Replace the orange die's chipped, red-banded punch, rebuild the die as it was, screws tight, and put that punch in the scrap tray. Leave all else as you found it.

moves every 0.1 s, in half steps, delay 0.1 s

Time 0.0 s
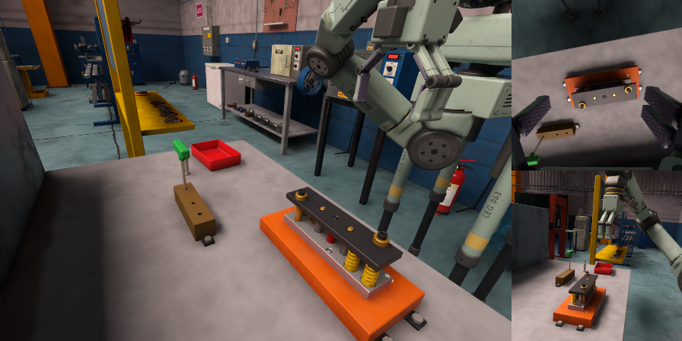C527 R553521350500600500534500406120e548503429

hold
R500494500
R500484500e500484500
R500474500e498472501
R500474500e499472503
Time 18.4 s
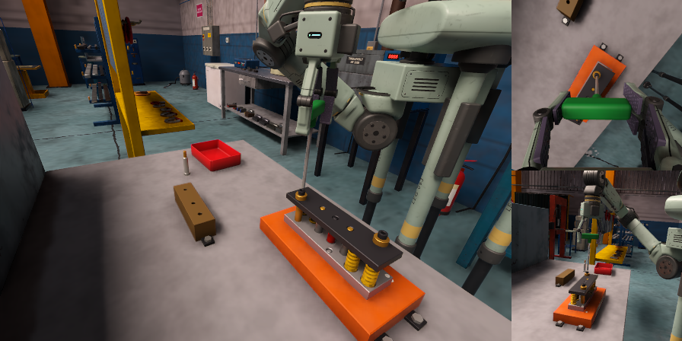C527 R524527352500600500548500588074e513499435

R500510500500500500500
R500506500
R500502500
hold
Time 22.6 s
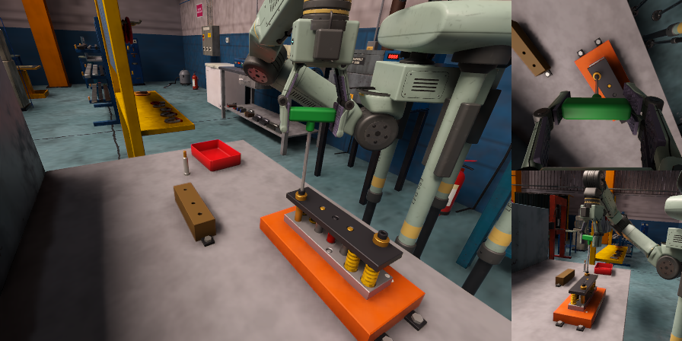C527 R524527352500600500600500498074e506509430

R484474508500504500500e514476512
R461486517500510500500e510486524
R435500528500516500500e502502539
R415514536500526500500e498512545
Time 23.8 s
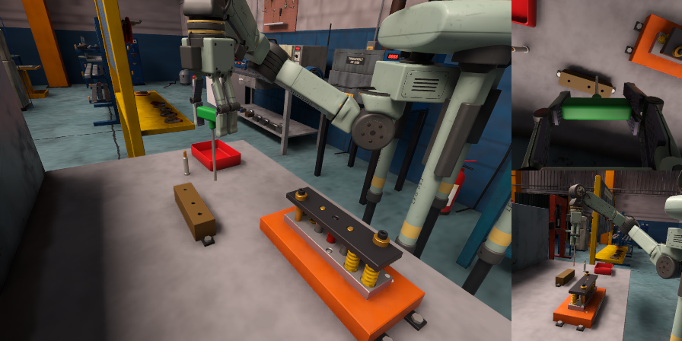C527 R477535372501600500571499429074e508510448

R415530536501534502500
R432524529501524502500
R452518520501516502500
R473508509499508503500
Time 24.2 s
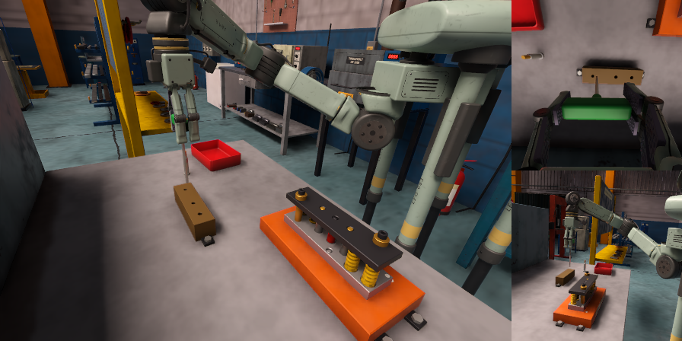C527 R461541379501600501552500415074e507513449

hold
hold
R502500499
hold
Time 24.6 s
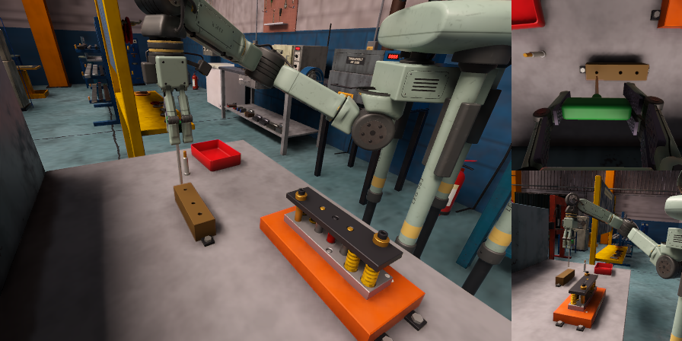C527 R459542380500600500550500414074e507514449

R500500500
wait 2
R505508503502500499500
R508516506
R508526506
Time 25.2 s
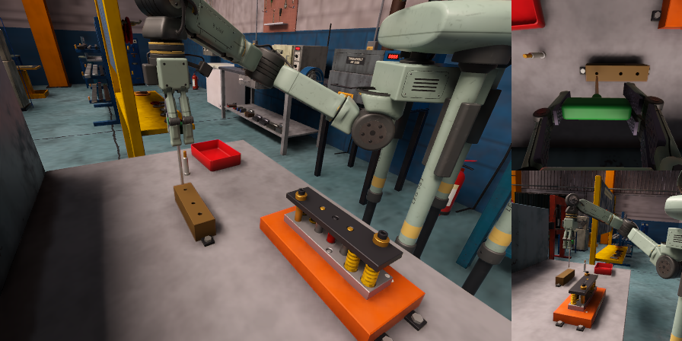C527 R459543380500600501550501414074e507514449

R505530503
R503534501
R500534500
R500532500
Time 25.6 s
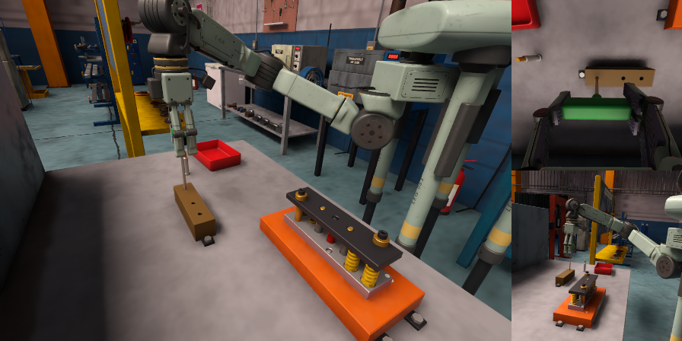C527 R460550381500600501550501414074e506517452

R500530500
R500526500
R500518500
R500510500
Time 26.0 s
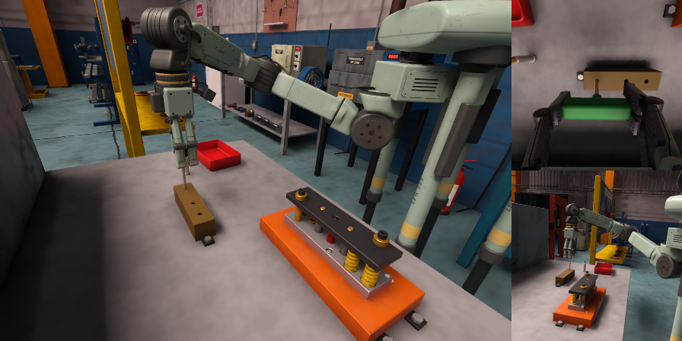C527 R460556381500600501550500414074e506520454

hold
hold
R500500500500500500514
hold
hold
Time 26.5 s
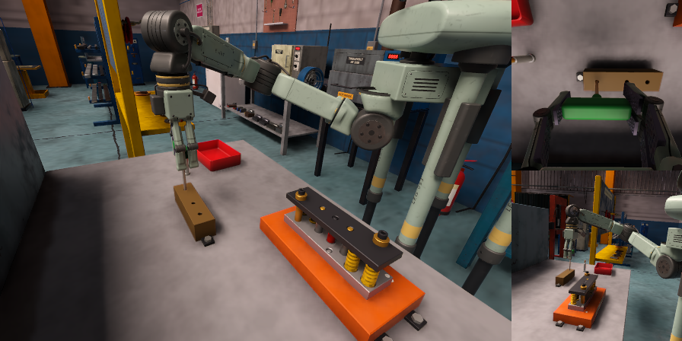C527 R460557381500600501550500414075e506521454

hold
hold
R500492500
R500482500
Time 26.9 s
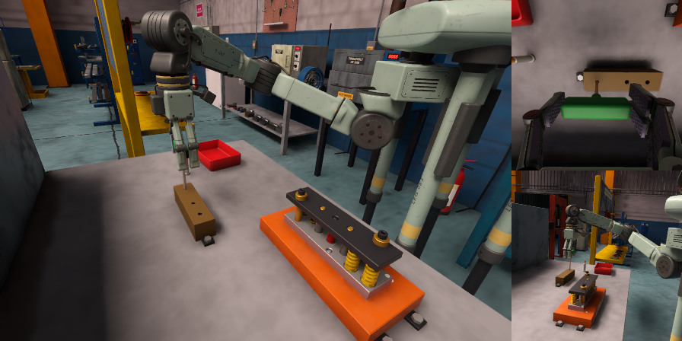C527 R460557381500600501550500414088e506521454

R500470500
R500462500498500501500
R500466500
R502476499
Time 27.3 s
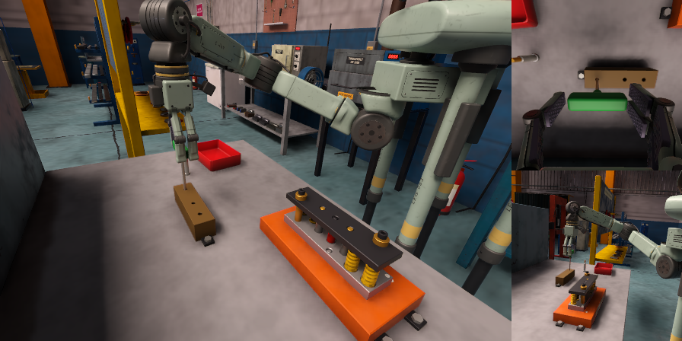C527 R460551381500600500550500414088e506519453

R500488500
hold
R500500500
hold
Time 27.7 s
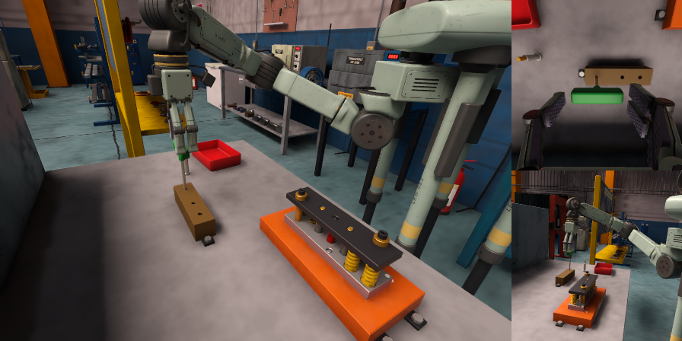C527 R460548381500600500550500414088e507517453

hold
hold
R500488500500500500460
R502474499500504500460
R511464494500520500460
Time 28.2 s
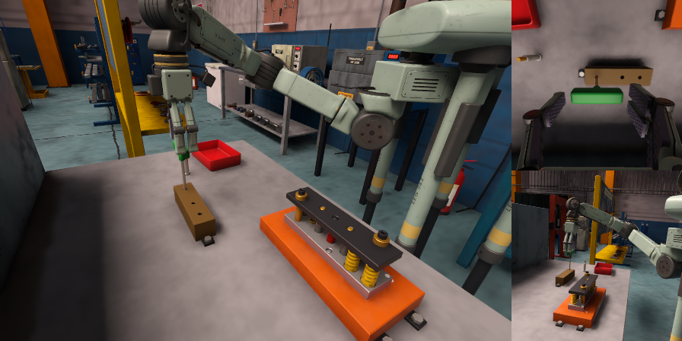C527 R460547381500600500550500414087e507517452

R524464490500544500460
R539472483500572500460e519462500
R549480477500596500460e524456503
R555488474500608500466e527456504
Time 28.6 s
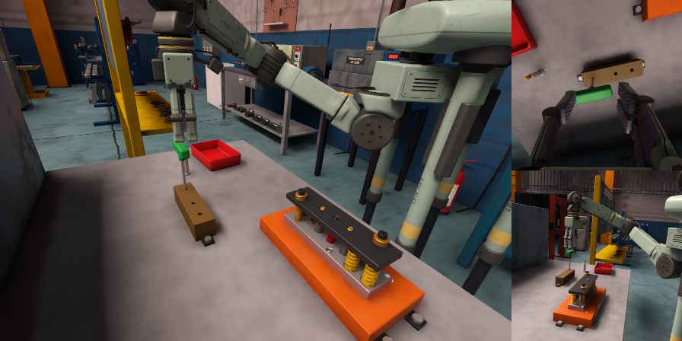C527 R465540379500600500521500402056e509511451

R555492474499608498500e522464503
R555496476499606498500e511482503
R553500476499606498500e505494503
R553502476499604498500e504496501
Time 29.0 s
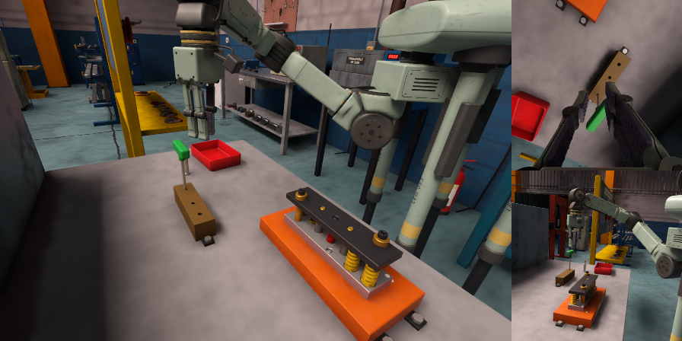C527 R477538373499600500445500416022e514503452

R553504476499604498500e499500498
R553506476499604498500e495506497
R553506474497604499500e496504495
R553508474499606498500e498500492
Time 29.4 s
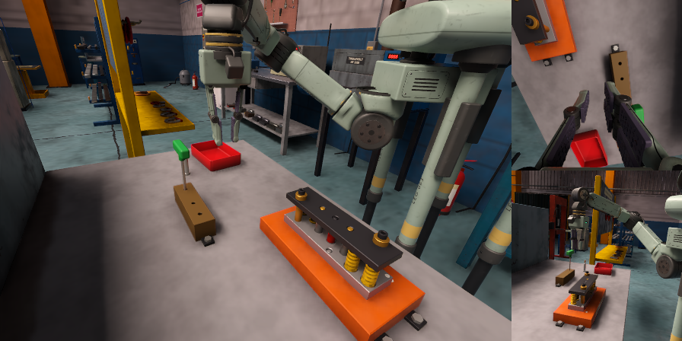C527 R488539368500600500402500478022e514503451

R553508476499606498500e494502489
R553510476500604500500e489510487
R551512477500604500500e491510486
R553514474499606498500e490510482
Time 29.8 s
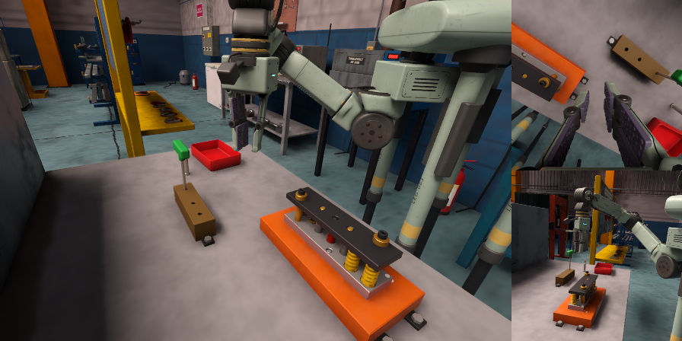C527 R500541363500600500414500552022e513504450

R551516475499604498500e492504484
R549518477499604498500e490506482
R551518477499606498500e487512479
R551522477499608498500e486514477
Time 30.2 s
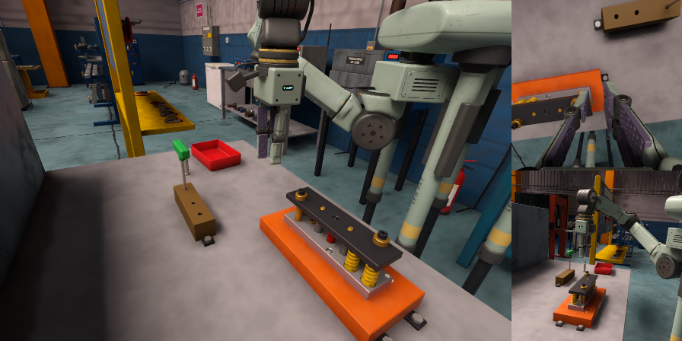C527 R511544358500600500475500597022e511505446

R548528478499606498500e481524475
R542534480499594498500e484520478
R535540484499570498500e486522482
R522540491500542500500e487524487
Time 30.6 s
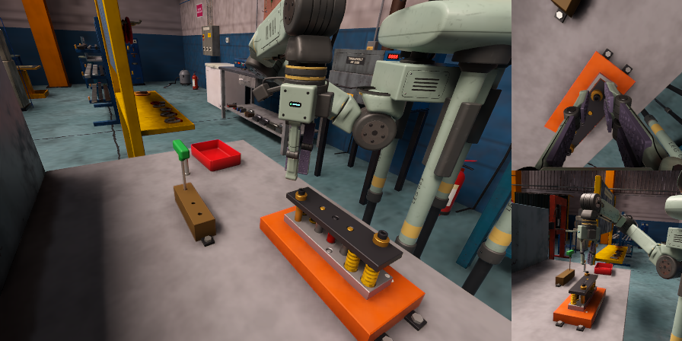C527 R521550353500600500548500588022e508509441

R510532497500518500500e489522493
R502522499
R500510500
hold
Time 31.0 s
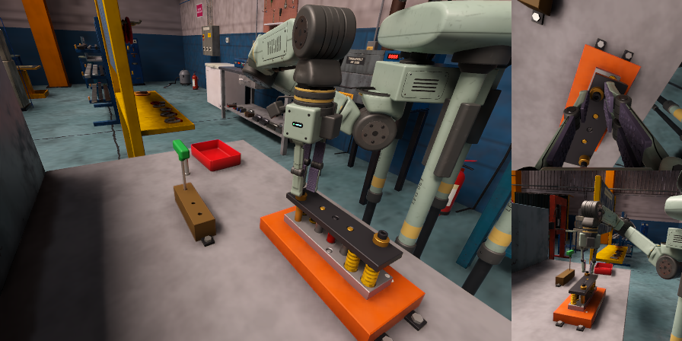C527 R524557352500600500563500577022e506512439

hold
R499500498500484500478
R501502497500464500500
R501502497500432500500
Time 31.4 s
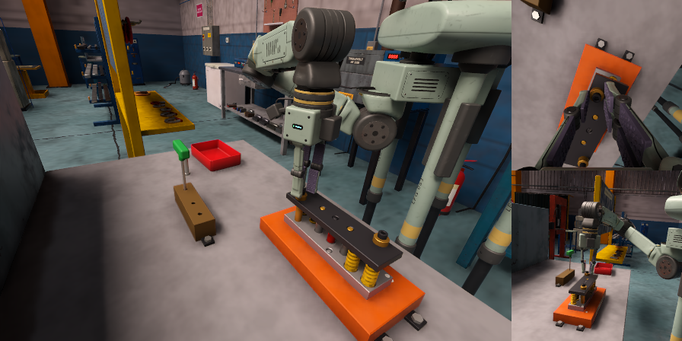C527 R524557352500600500560500580021e505513439

R502500499500404500500e479546482
R500498500500390500500e485534486
R500498500500388500500e493516492
R500498500501388502500e500498500
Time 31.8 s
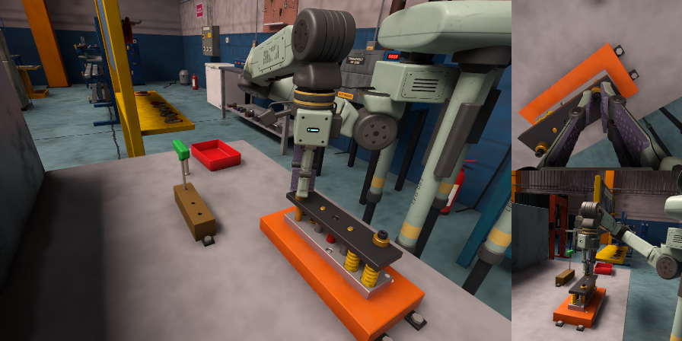C527 R524558352500600500501500600011e502520436

R500498500499388503500e500500500
R500498500498386501500e501500502
R500498500500386500500e501498502
R500498500500388500500e499500498
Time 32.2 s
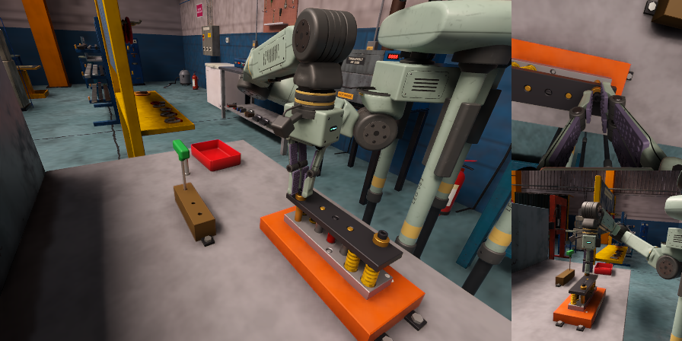C527 R524558352500600500434500575010e502521436

R500498500501386502500e502494499
R500498500501386502500e500498500
R500498500500388500500e500500500
R500498500500386500500e502496499
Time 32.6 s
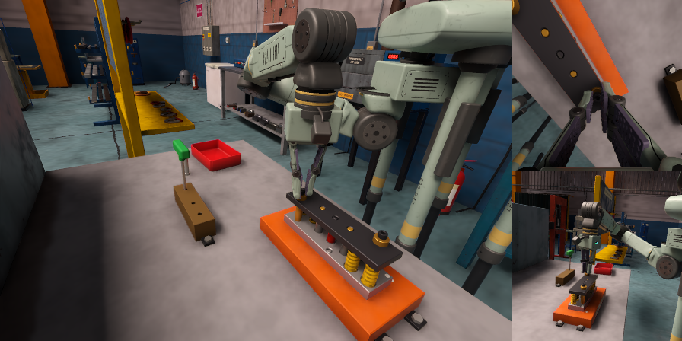C527 R524558352500600500400500492010e502521436

R500498500498386501500e501500502
R500498500498388501500e501498504
R499498498499386503500e499500498
R499498498501386502500e499498498
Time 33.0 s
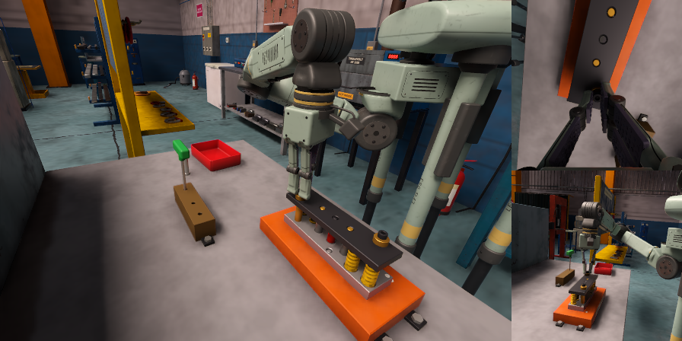C527 R524558352501600500439500420010e502521437

R499498498501386502500e502496499
R499498498498386501500e500502500
R499498498498386501500e501498502
R499498498498388501500e500500500
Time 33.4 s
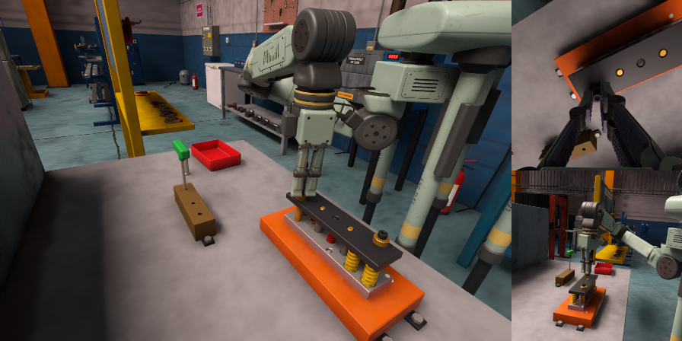C527 R524558352500600500519500402010e502521436

R499498498499384503500e501498497
R500498500500386500500e497508497
R502498499500386500500e499502496
R502498499500396500500
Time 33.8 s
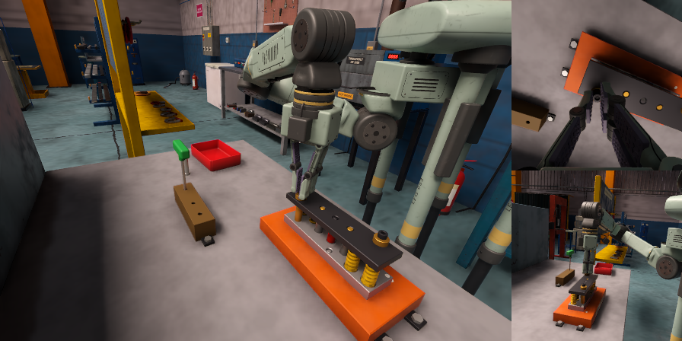C527 R524558352500600500585500448010e502521436

R502498499498410501500
R502498499498446501500
hold
hold
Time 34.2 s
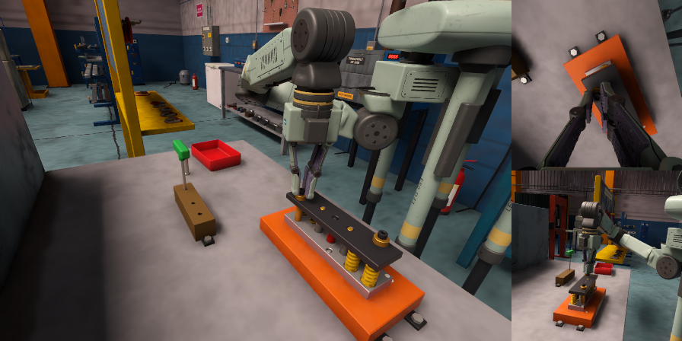C527 R524557352500600500600500507010e500526434

R500498500500500500500
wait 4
R502498499
R502496499
hold
hold
R502496499500516500510
R502496499500536500508
